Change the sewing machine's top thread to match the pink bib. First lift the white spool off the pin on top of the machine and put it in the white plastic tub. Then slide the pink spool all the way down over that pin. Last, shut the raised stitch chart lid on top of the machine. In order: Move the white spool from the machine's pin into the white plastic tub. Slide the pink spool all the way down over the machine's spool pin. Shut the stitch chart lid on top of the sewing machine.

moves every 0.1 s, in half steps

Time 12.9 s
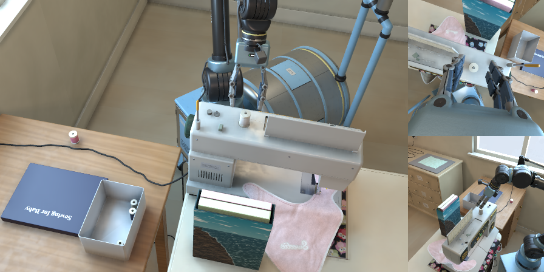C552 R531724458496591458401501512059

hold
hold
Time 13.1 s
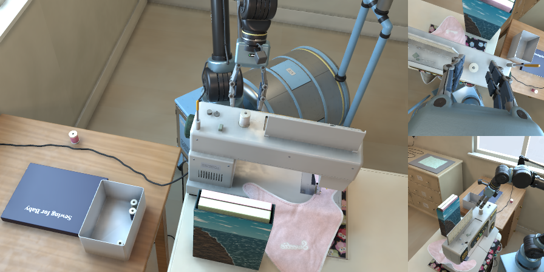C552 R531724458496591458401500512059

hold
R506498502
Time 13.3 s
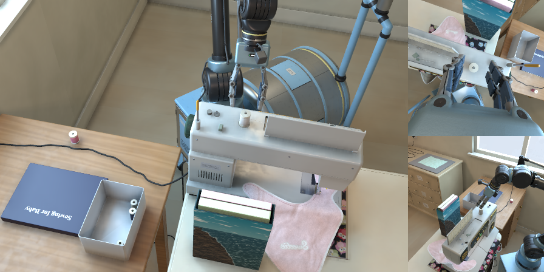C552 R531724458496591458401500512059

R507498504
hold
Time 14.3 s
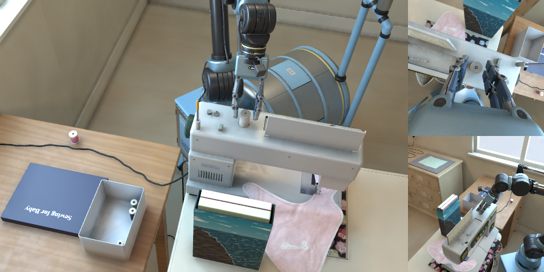C552 R532737458495590458401500512043

R504520501
hold
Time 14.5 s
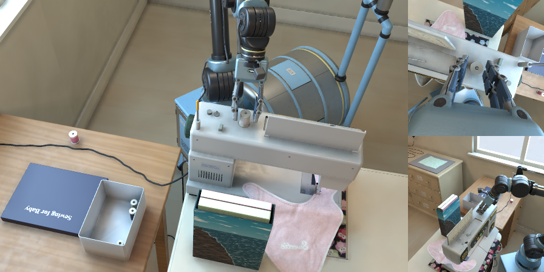C552 R532738458495590458401500512044

hold
R503498503502502501471
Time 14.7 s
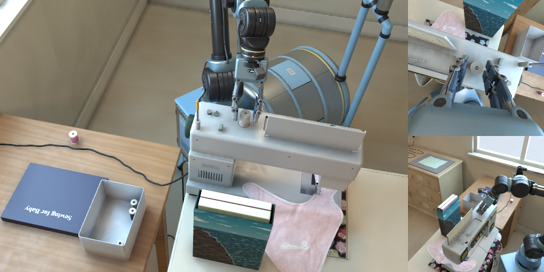C552 R532738458495591458401500512043

hold
hold
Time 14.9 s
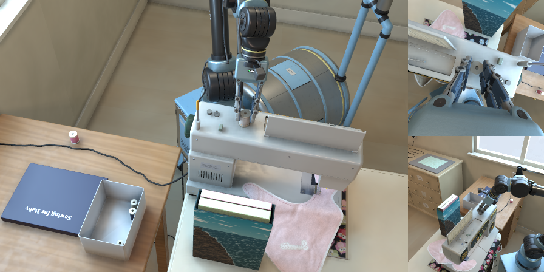C552 R532738458494591458401500513027

hold
hold
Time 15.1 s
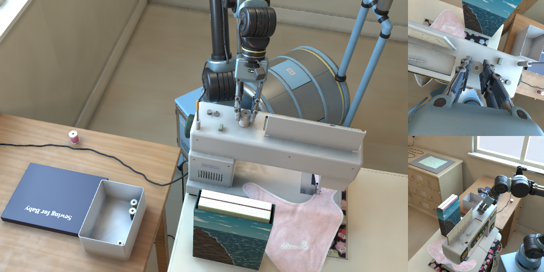C552 R532738458494591458401500513027

hold
R504482501
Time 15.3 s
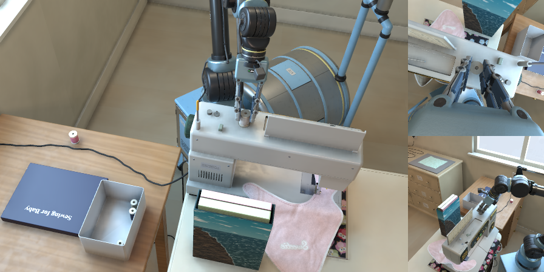C552 R532738458494591458401500513027

R504464501
R504440501
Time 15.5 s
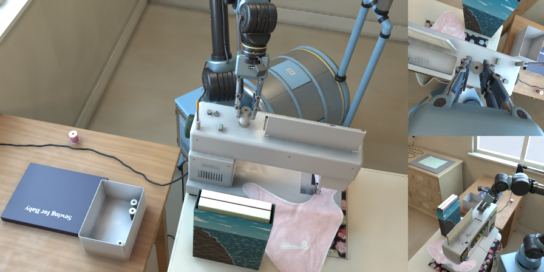C552 R532735458494591458401500513027

R503424500
R495408496
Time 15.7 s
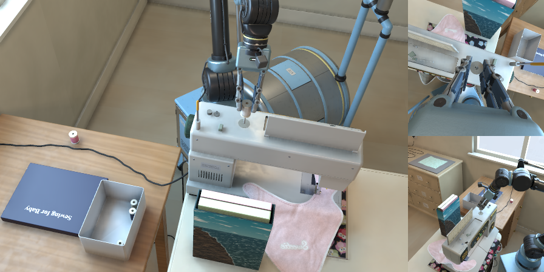C552 R531726458494591459401500513027

R486402491
R469398485500502500500
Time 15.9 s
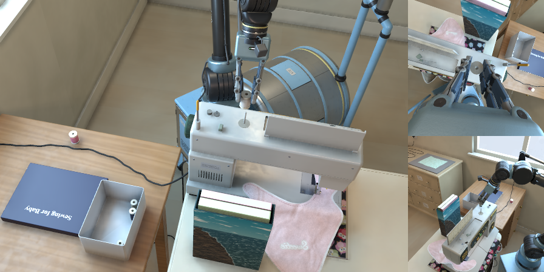C552 R529716457495591459401500512027

R451404475500504500500
R427432463500512500500
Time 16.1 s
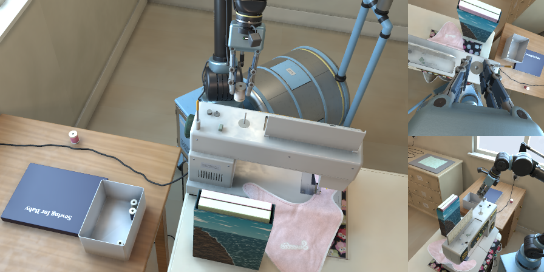C552 R524707455495591459401501514027

R409462454499520502500
R397486449499524502500
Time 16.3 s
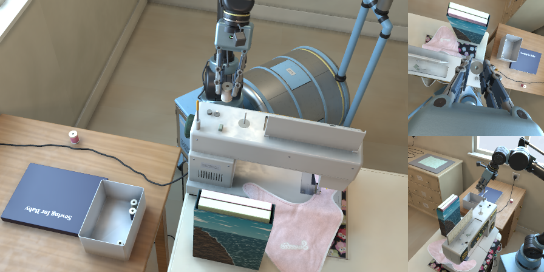C552 R514704450492591460402501521027

R394494450497526503500
R392500448497528503500
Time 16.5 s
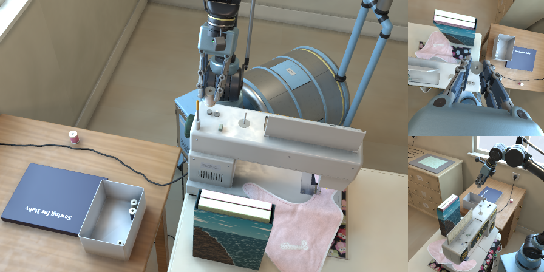C552 R506704446490591460404501527027

R392500448500526503500
R391500447500524503500
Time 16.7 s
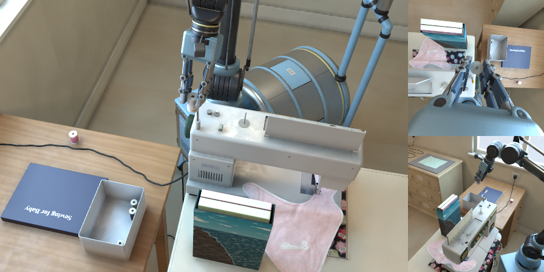C552 R492704440485591462407501538027

R391500447500522503500
R392504448499522502500
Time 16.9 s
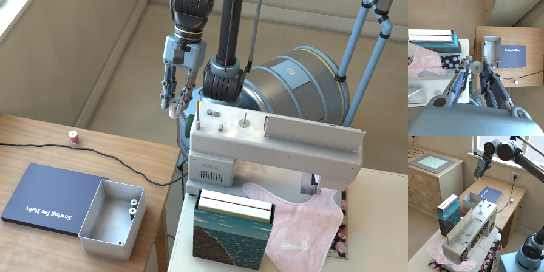C552 R484704436483591463410501543027

R392512448499520502500
R394522450497520503500
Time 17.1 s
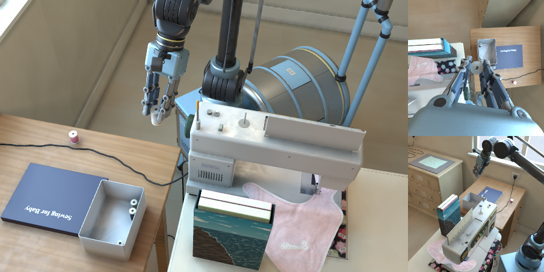C552 R471705430480591464414501550027

R396532451499518504500
R401546453500516503500
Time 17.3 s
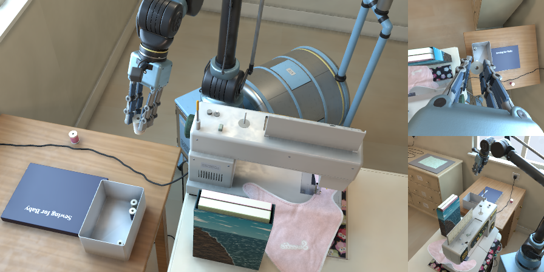C552 R460709425477591465417501555027

R409560457502516501500
R418574461499514502500
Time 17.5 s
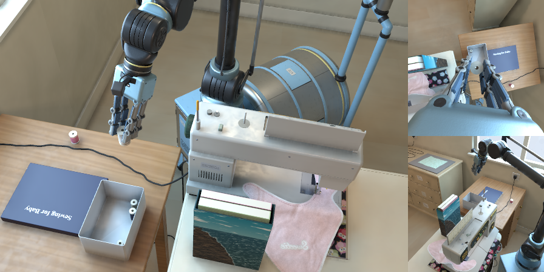C552 R451715420476591467420500560027

R427584466499514502500
R440594472499510502500
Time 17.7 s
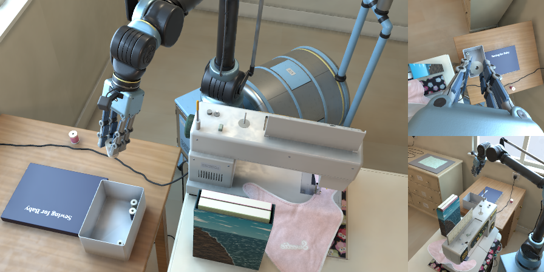C552 R444724417474591467422501563027

R451604475502508501500
R463608482
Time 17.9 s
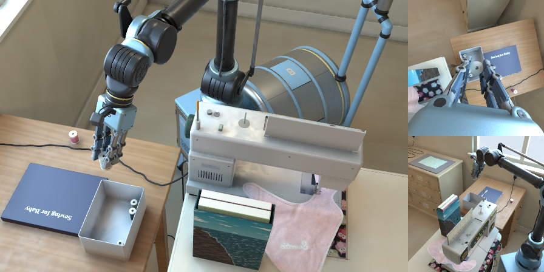C552 R439735415473591468424500565027

R470612486500504500500
R481612492
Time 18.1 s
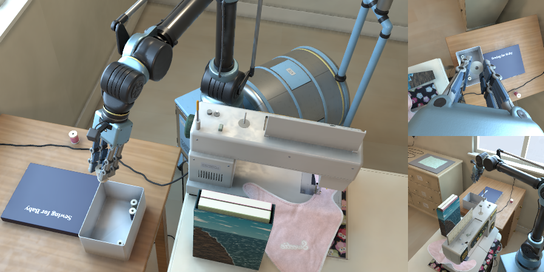C552 R437747413473591468424500565027

R485614493
R487614494
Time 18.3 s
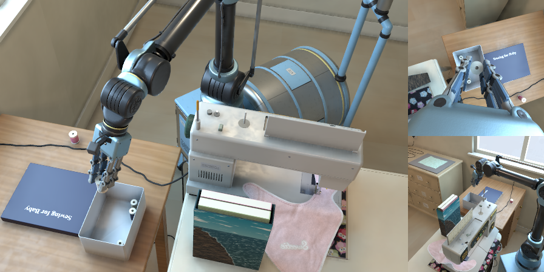C552 R435759412473591468424500566027

R488612496
R489602494
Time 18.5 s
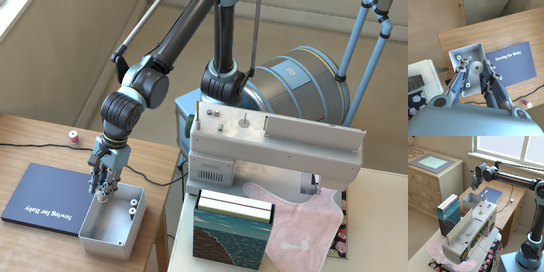C552 R434767412473591468424500565027

R491590495
R494566498
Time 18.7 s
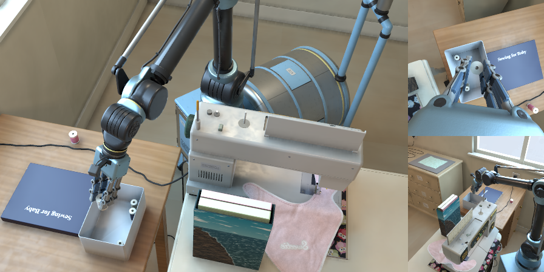C552 R432779411473591468424500566027

R496542499
R500518500
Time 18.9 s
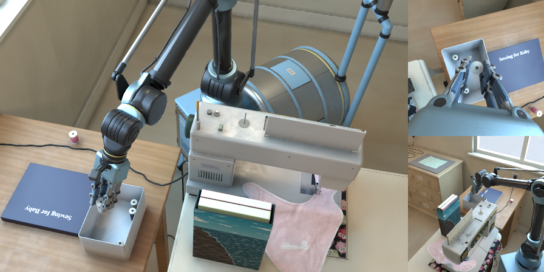C552 R432783411473591468424500566027

hold
hold
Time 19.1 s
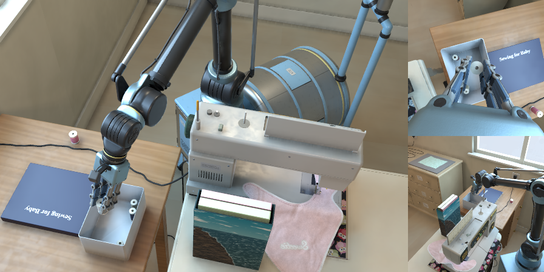C552 R432783411473591468424500566027

hold
hold
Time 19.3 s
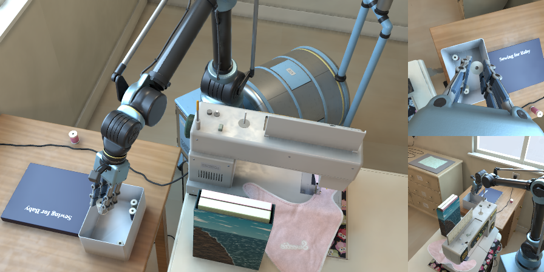C552 R432783411473591468424500566027

hold
R500496500
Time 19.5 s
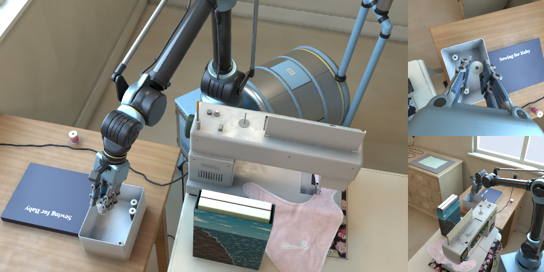C552 R432783411473591468424500566027

hold
R500496500
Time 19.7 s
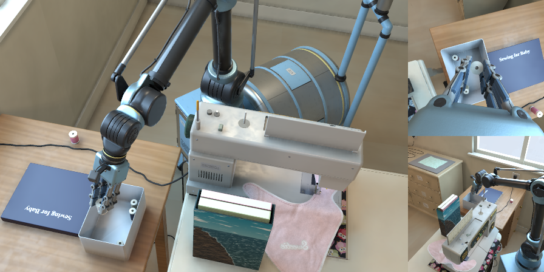C552 R432783411473591468424500566027

hold
hold
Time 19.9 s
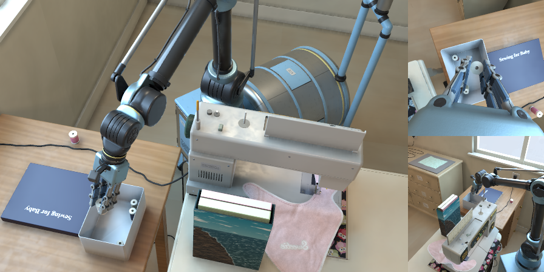C552 R431783411473591468424500566027

R503510503
R506526502
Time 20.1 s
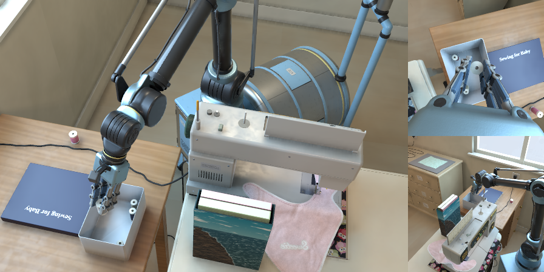C552 R432784411473591468424500566027

R507546504
R509562505
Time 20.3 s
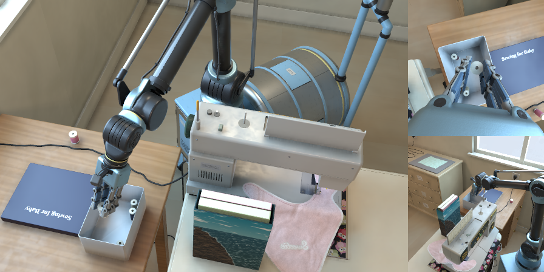C552 R432790411473591468424500566027

R506574505
R505580504
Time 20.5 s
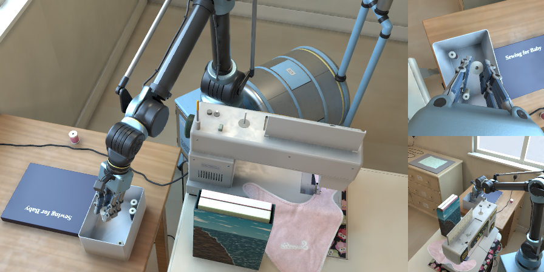C552 R433798411473591468424500566027

R503580503
R503576503
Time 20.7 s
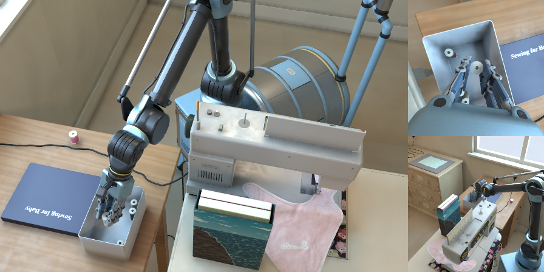C552 R433806412473591468424500566027

R503560500
R503544500
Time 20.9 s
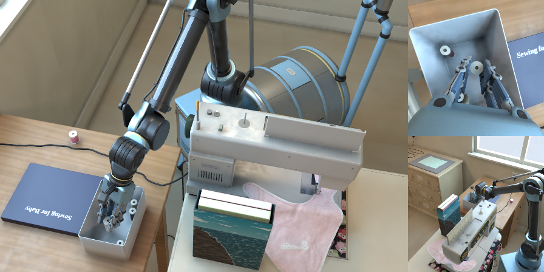C552 R433812411473591468424500566027

R502528501
R502518501
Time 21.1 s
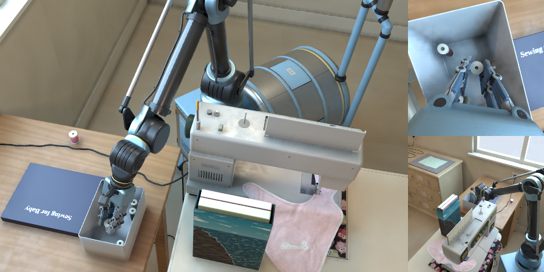C552 R433815411473591468424500566027

R502512501
R502510501
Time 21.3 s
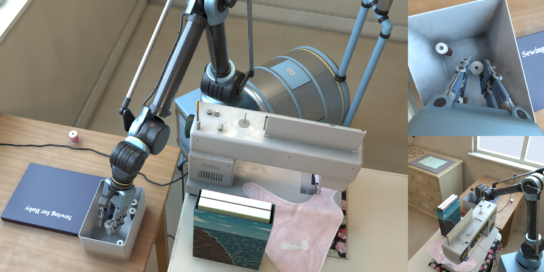C552 R433816411473591468424500566027

hold
R502500501
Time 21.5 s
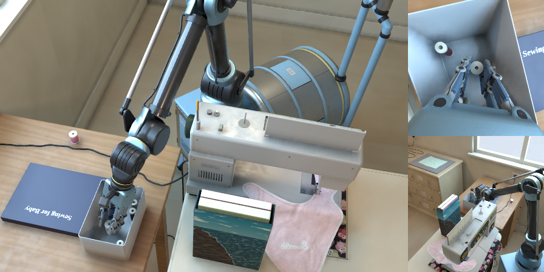C552 R433817412473591468424500565027

hold
hold
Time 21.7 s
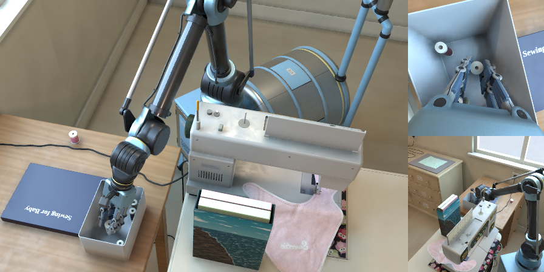C552 R433817412473591468424500566027

R502498501
hold
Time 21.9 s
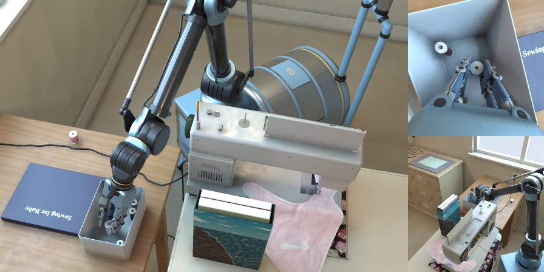C552 R433817412473591468424500566027

hold
hold
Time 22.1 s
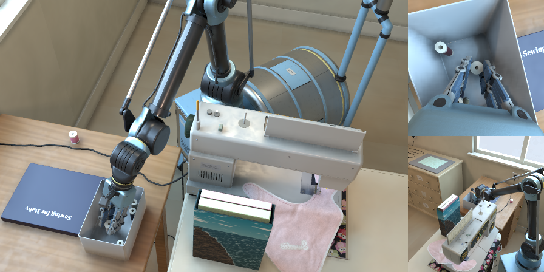C552 R433817412473591468424500566027

hold
hold
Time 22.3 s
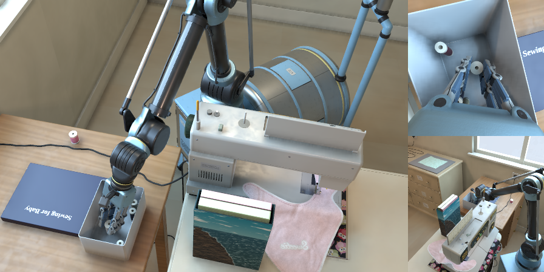C552 R433817412473591468424500566027

hold
hold
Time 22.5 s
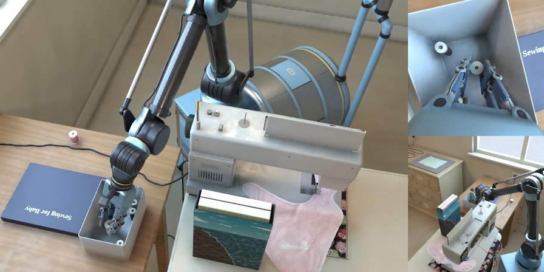C552 R433817412473591468424500566027

R502498501500500500515
hold
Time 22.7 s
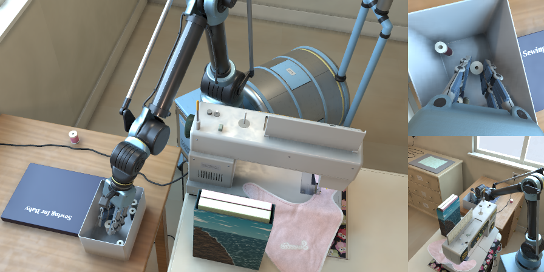C552 R433817412473591468424500566037

hold
hold
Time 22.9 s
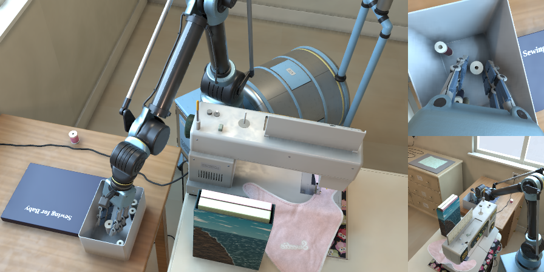C552 R433817412473591468424500566042

hold
hold
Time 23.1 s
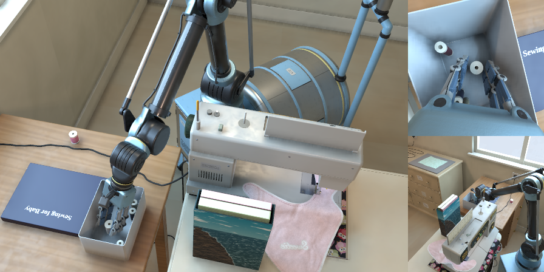C552 R433817412473591468424500566042

R501482498
R501462498
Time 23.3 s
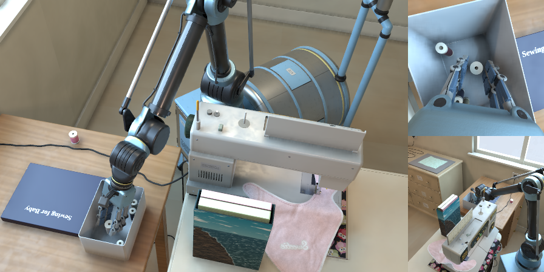C552 R433815411473591468424500566042

R502434501
R502412501
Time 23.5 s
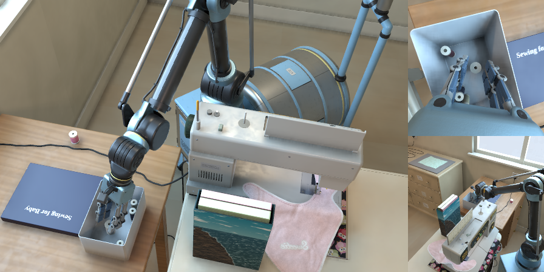C552 R433809412473591468424500566042

R501394506
R494390513499502502503
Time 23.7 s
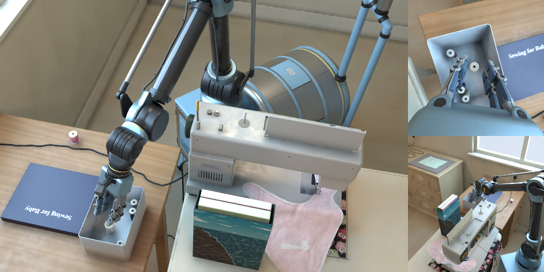C552 R433798412473591469424500566042

R480408543499510502500
R465434572500518500506
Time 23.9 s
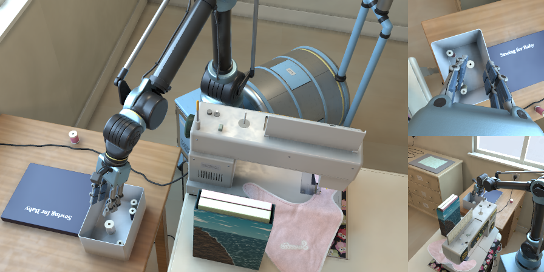C552 R430790417472591470427500569047

R453466596500522500500
R449486603500524500504
